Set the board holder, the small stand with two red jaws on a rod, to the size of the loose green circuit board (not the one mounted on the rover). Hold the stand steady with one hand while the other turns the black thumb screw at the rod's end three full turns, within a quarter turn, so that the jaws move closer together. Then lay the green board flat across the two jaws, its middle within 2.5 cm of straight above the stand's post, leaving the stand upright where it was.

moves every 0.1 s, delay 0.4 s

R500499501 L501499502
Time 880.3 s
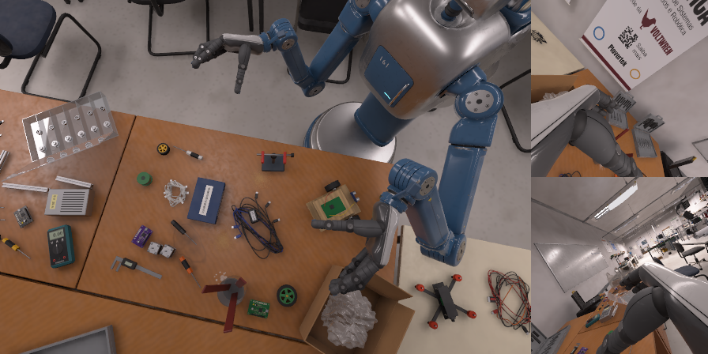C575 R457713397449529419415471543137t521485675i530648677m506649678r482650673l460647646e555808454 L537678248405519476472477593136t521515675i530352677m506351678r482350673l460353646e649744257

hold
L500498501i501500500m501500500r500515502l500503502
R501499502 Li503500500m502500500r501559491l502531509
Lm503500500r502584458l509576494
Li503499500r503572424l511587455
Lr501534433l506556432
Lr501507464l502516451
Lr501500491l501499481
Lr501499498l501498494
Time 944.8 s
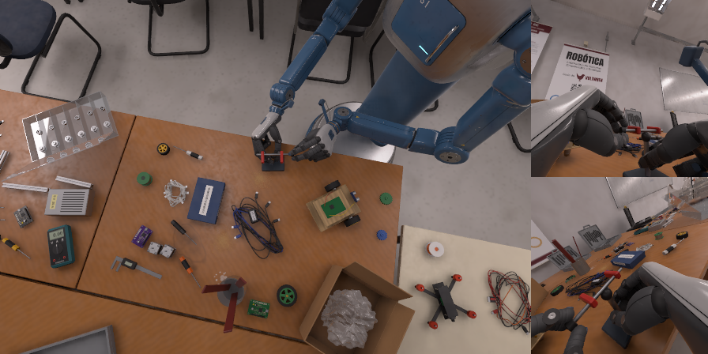C575 R506790348530550419406500465007t521550676i534577678m508580677r485561580l469559572e578749499 L528774348415531457498579561009t521448676i534417678m508419678r485439580l469440572e677752348

Rt500499500i500501500m500501500 L501499501t501500500i500500501m499500500
Lt500501500i500499500m499499500
Rt500500499i500501500m500501500 Lm500499500
Rt500499500i500501500m500501500 Lt500501500i500499500m500498500
Rt500496500i500504500m500505500 Lt500504500i500496500m500496500
Rt500492500i500511500m500510500r500498505l500499502 Lt500506500i500492500m500492500r500500504l500501502
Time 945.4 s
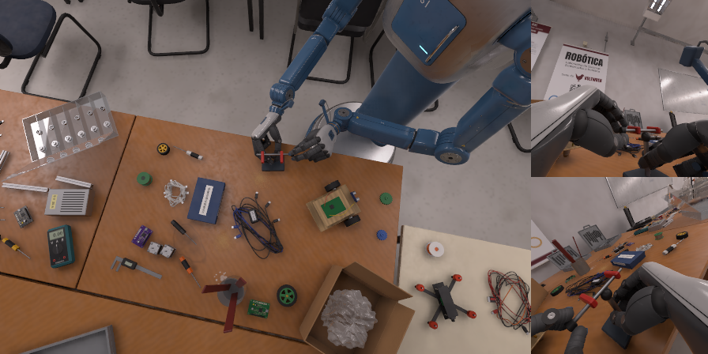C575 R506790348530550419406500465011t521548676i534578678m508581678r485561580l469559572e578749499 L528774348415531458498579562012t521450676i534416678m508417678r485439580l469440572e677752348

Rt500493500i500511500m500508500l501497508 Lt500506500i499494500r500501506l501503507
Rt500497500r501498510l500498505 Li499498500m501496500r501505507l500502505
Rt500501500m501501500r501498507l501497505 Lr501503508l501502508
Rt501502500r500499507l501498504 Lr500499505l501501506
R500497504t500499500i500503500m500503500r499500503 L505497502t501503500i500498500m500498500r500499505l501501505
R496494515m500503500r499500503 L517493507
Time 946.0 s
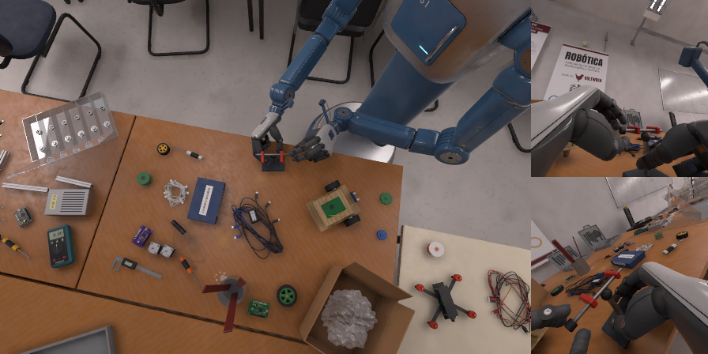C575 R506790348530550419406500465028t521540676i534589678m508590678r486559586l469557578e578749499 L528774348415531458498579562027t521457676i534408678m508409678r486441585l469443578e677752348

R491490526l501500502 L526485512m500498500r500501502l501500501
R488486535 L528473514t500501500r500501502
R487484539t500497500i500503500m500503500l500501502 L524465512t500503500i500497500m500497500
R486482540t500496500i500504500m500504500 L517466508t500506500i500494500m500494500l500500501
R486477538 L510473504t500509500i500491500m500491500
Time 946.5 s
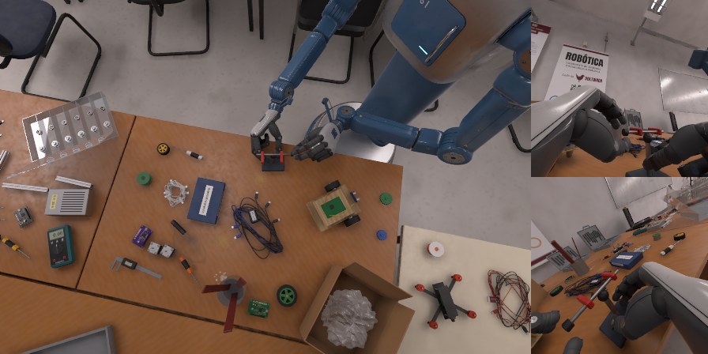C575 R504789354530550419406500466032t521540676i534593678m509593678r486557593l470554582e577747505 L534771351415531458498578562031t521460676i533407678m509407678r486442592l470444584e683751348

R489473535 L505486501t500510500i500490500m500490500
R497473533 Lt500511500i500489500m500489500
R513480530 Lt500509500i500492500m500492500
R525489526
R528496520
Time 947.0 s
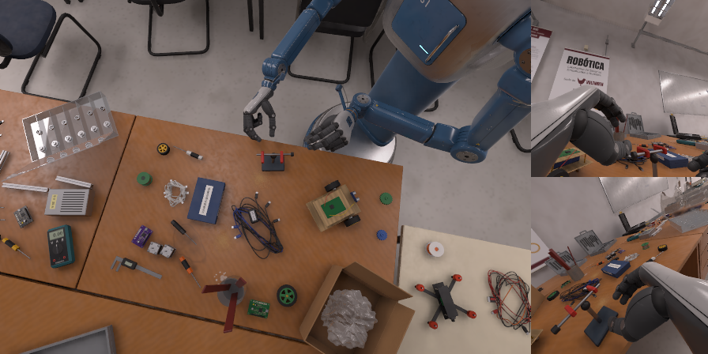C575 R497778376529550419406500466040t521536676i534597678m509597678r485557594l469555584e570737525 L542757355415532458499578562049t521468676i533398678m509398678r486443594l470444585e692749348

R523498513 Li500499500
R512500506 L500499499
hold
hold
hold
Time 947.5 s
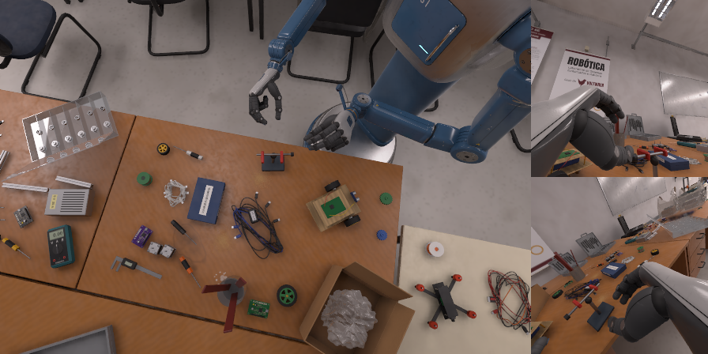C575 R506772389529551419406500466040t521536676i534597678m509597678r485557594l469555584e578730539 L542757355415531458498579562065t521477676i533390678m509390678r486443594l470444585e692749348

hold
hold
R504498499 L503498500
hold
L502499499
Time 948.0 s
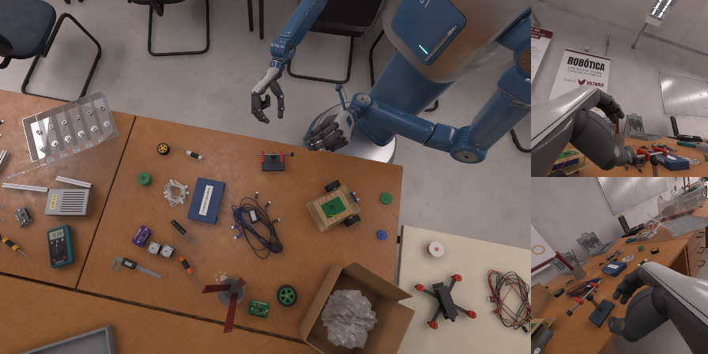C575 R507772389530550419406500465040t521536676i534597678m509597678r485557594l469555584e577729540 L542757355415531458498579562066t521477676i533390678m509390678r486443594l470444585e691749348

R501499500
hold
hold
Lt500503501i499496501m499503499
Lt500513502i497484502m498523487
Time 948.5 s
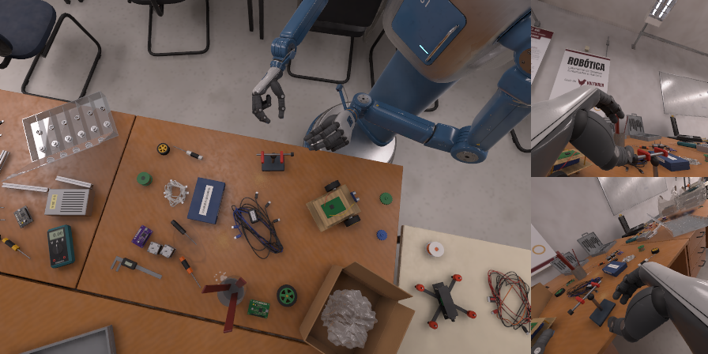C575 R507772389530550419406500465040t521536676i534597678m509597678r485557594l469555584e578729540 L542756355415531458498579562066t521477676i533390678m509390678r486443594l470444585e692749348

Lt500526502i494472501m498541463
Lt500532499i491473499m500542438
Lt500525497i491478496m501524447
Li495489497m501507472
Li497495498m501501489
Lm500500494
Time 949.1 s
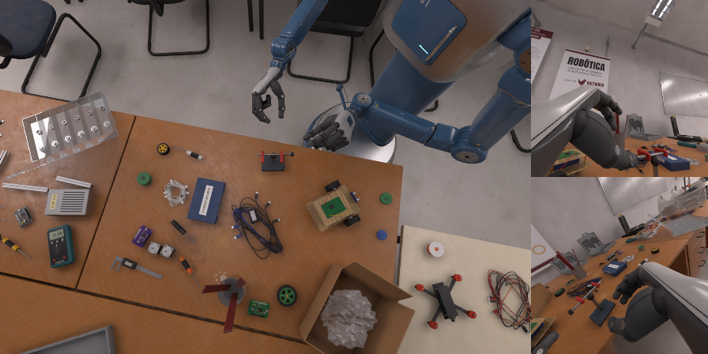C575 R507772389530550419406500465040t521536676i534597678m509597678r485557594l469555584e578729540 L542756355415531458498579562084t521502678i528363680m507431640r486443594l470444585e692749348

L501499499t500494501i499500500
L497500489502499498500t500491501i500504501
L492500475505499496500t500488501i500507502
L488501462508500494500t500489500i500510501
L486501454510500492500t500489500i500510500
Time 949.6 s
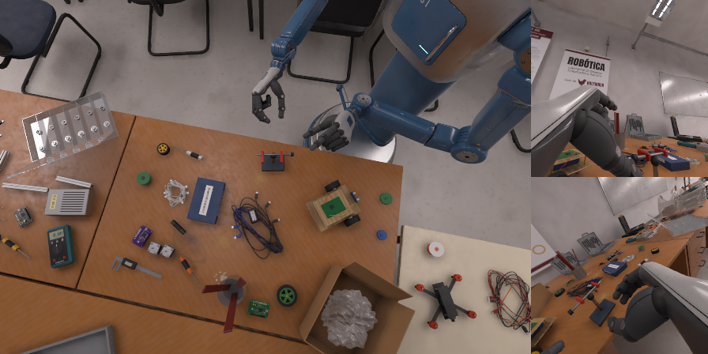C575 R507772389530550419406500465040t521536676i534597678m509597678r485557594l469555584e578729540 L542756355415531458498579562098t521514675i521352676m508438606r486443594l470444585e692749348

L485501450510499490500t500489500i500510500
L485501449510499490500t500489500i500510500e492498481
L485501449510499491500t500489500i500510500e488498478
L484501449511499491500t500489500i500511500e485497478
L484501449511499490500t500490498i500511500e482497477
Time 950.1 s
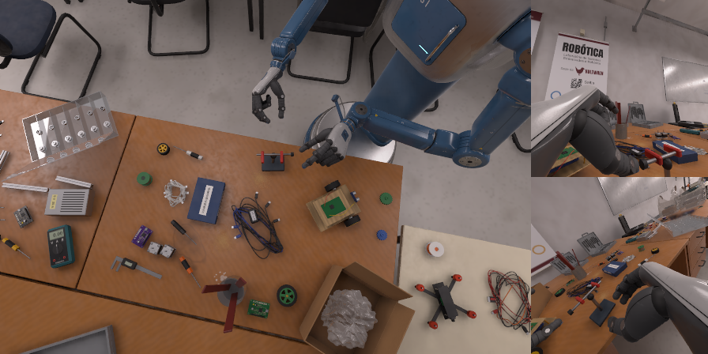C575 R507772389530550419406500465040t521536676i534597678m509597678r485557594l469555584e578729540 L535759334420547462506569573072t521496676i521366678m508438606r486443594l470444585e691748342

L484501449510499490500t500491495i500511500e479496474
L484501449510498490500t500497500i500509496e476494471
L484501449510498490500t500498497i500505497e474492468
L484501448510499490500t501499501i500501501e473490467
L484501448510499490500t500495502i500504503m501500498r500500498l500500498e472488466
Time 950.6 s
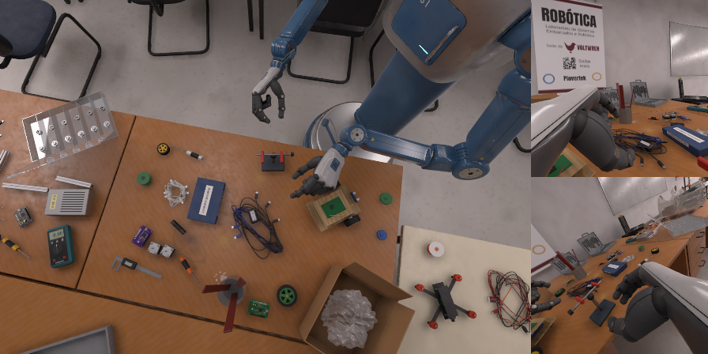C575 R507772389530550419406500465040t521536676i534597678m509597678r485557594l469555584e578729540 L526761307431567473515551585047t521479674i521383678m508438606r486443594l470444585e683747329

L483501448510499490500t500503504i500502497m501500500r499500500l501500500e470486466
L483502448510499491500t500502499e468484467
L483501448510499491500t500498499i500501500m499500500r500500501e467482468
L483501448510499490500t500501499i500498499m499500500e465480469
L484501449510499490500t500499498i500500499e463479471
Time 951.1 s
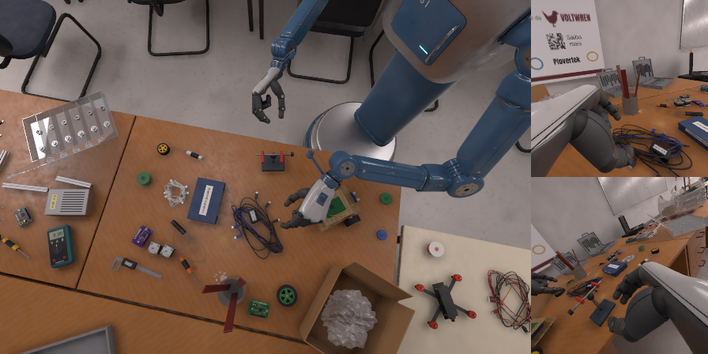C575 R507772389530550419406500465040t521536676i534597678m509597678r485557594l469555584e578729540 L516764279444582485520530593040t522476676i522392677m509438605r486443593l470444584e668741311

L484501450510499491500t500496501i500506497m500500498r500500498l500500498e462478474
L486500455508499492500t500488500i501512498m501500495r500500496l500500496
L489500464506499493500t501487500i502513498r500500496l501500496
L494500479504500496500t501491499i501507498m500500495r500500496l501499496
Lt500498499i500501499m500500496r500500496l501499496
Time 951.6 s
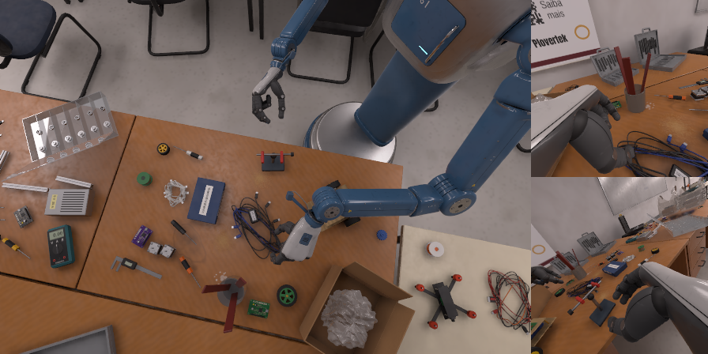C575 R507772389530550419406500465040t521536676i534597678m509597678r485557594l469555584e578729540 L507767252459591502522508597040t522476674i521392673m508438605r486443594l470444584e650730295

L502498499499499500500t499513499i498486502m500500506r500500504l500501504
Lt500512502i499490502m500500507l500501505
Lt500504502i500497501m500500502r499499502l500500502
R500503500e499505497 L501504501t500493501i501508498m500500495r500500496l501499496e498503500
R501511500e499513498 L501511501m500500495r500500496l501499496e498511500
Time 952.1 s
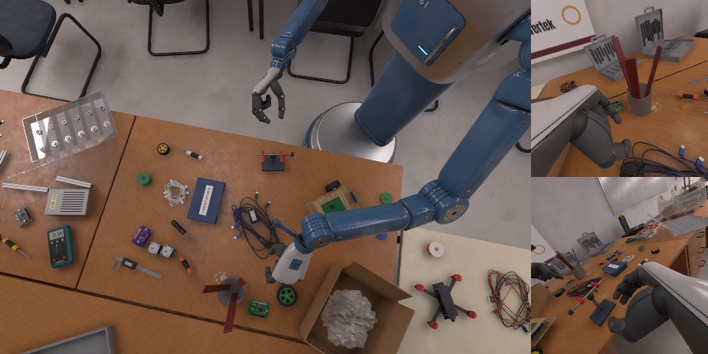C575 R508772389530550419406500465040t521536676i534597678m509597678r485557594l469555584e578729540 L504767242465593508521499598026t522467674i522400671m509439599r486443588l470444579e641725291

R501518500e498520498 L501519500m500500495r500500496l501499496e498518500
R501522500e498522498 L501522500m500500496r500499496l501499497e498521500
R501521500e497521499 L501521500t501500500i500499501m500500496r500499496l500499497e498521501
R501517500e499521499 L501516500t501501500m500500496r500499496l500499497e498520500
R501509501e500515498 L501509501m500500496r499499496l500499497e498513499
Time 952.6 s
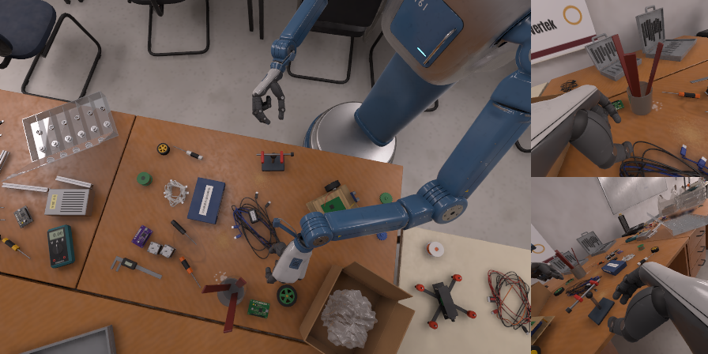C575 R508777389530550419406500465040t521536676i534597678m509597678r485557594l469555584e578733540 L504772242465593508521500598026t522467675i522401671m509438599r486443588l470443579e641730291

Re500506498 Lt500501500m500500496r499499496l500499497
L501498500t500499500i500501500m500499497r499499497l500499497
Lm500499497r500498498l500499498
Lm500498498
Lr500498499
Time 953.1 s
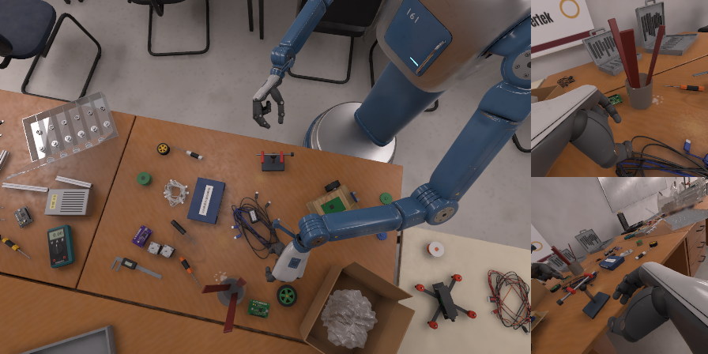C575 R508784389530550419406500465040t521536676i534597678m509597678r485557594l469555584e579742540 L504780242465593507521500598027t523468675i522400672m509438592r486442582l470441574e642738291

L499500493r499498499
L497502480
L495504467i500500499
L493505458r500499500l499500500
L492506454r501500500
R501499500 L492505452
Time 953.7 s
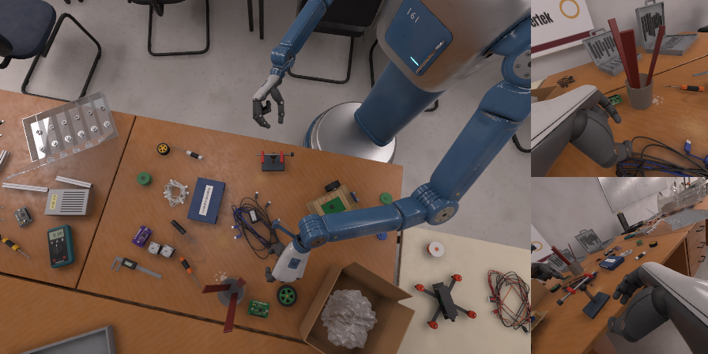C575 R508785389530550419406500465040t521536676i534597678m509597678r485557594l469555584e579741540 L503780239465593508521500598027t523467675i522401672m509436589r486439579l469440572e640736290

L493504453t500501500l501500500
L493504454i500499501
L494504460
L495503467t500501500r499500499l501500500
L497501478
